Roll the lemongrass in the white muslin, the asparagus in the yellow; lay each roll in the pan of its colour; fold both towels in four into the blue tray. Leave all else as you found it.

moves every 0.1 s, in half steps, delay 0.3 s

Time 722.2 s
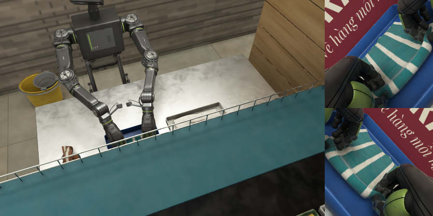C550 R431819457507599491559488420001t517545619i520559623m504561623r488562622l473564609e358768535 L466819468500599488500512599017t515467623i521436625m504436625r487435622l472434610e472770574

Rt499495502i500500501l500498500
Rt499495502i500501501m500500501r500498500l500498500 L500502504
hold
Rt499497501 L499502506t500502500r500503500l500503499
Rt499497501i500502501m500501501r500501500l499501500 Lt501491498i500505499m500502500r500506500l500505499
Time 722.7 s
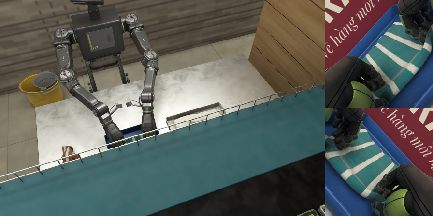C550 R431819457507599490559488420007t516538622i521559625m504560624r487558622l473559609e358768535 L466819468500599488500512599021t515471624i521436625m504436625r487435622l472433610e472770574

Rt499496501r500504500l499504500 Lt502480494i500510497m500505498
Rt499496501i501503500m500502501r500505500l500506500 L501500503t502474490i500513495m501507497
Rt500498501i501500500m500501501r500499500l500499500 Lt502479491i500512496m501506498r500502500l500502500
Rt500504499i500497499m500499500r500495500l500495500 Lt501481491i499512496m500505498
Rt501510497i499493498m500498499 L500500504m500506498l500502500
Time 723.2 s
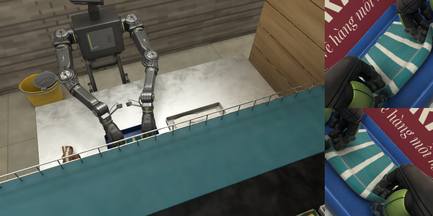C550 R431819457507599490559488420010t515535623i521560625m504560625r487560622l472561609e358768535 L466819468500599488500512599006t517460622i521440624m504439624r487441622l472438609e473770574

R498502504t501515495i499491498m500497499 Lt501481491i499513495r500502500l501502500
R498500504t501511496i500494498 Lt501483492i500513496
Rr500499500 L500500504t501484493i500512496
Rt500511496i500493497m500497499r500499500l500499500 Lt501482492i499513496m500506498l500501500
R496502503t501519491i499488495m500494498 Lt501480491i499514495m500507498r500501500
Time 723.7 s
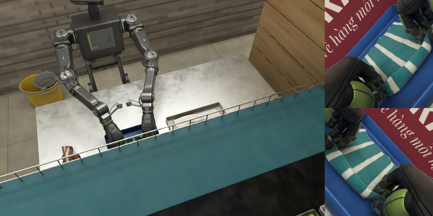C550 R431819457507599490559488420002t516541622i520557625m504559624r487556622l472557609e358768535 L466819468500599488501512599003t517458621i521440624m504440624r487443622l472441609e472770574

Rt502521490i499486495r500499500 Lt501479490i499515495l500501500
Rr500499500 L500502504500500500500r500501500l500502500
Rt502521490m501494498r500499500l500499500 Li500516494m501507497r500501500
Rt502522489i499485494m501493498r500498500 Lt502478489
Rt502523489i499484494l500499500 Lm501508497
R495504504l500499500 L500500504
Rm500493497r500499500l500499500 Lr500501500
Rt502524488i500483493r500498500l500498500
R496504503l500499500 Li498516494
hold
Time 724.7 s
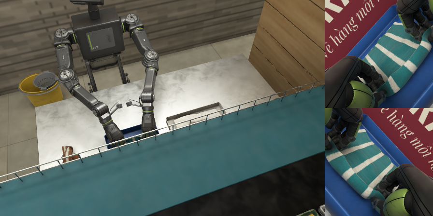C550 R431819457508599490559488420000t517543622i520557625m504557624r487554622l472555609e358768535 L466819468500599487501513599002t518458622i522441625m505441625r487445622l473444609e473770574

Rm500493497
hold
R497500505 L500498504
R497492505 L500490504
R497484505500500500500 L502480505t502477489l500501500
R497472505498500499500 L499470506498500499500
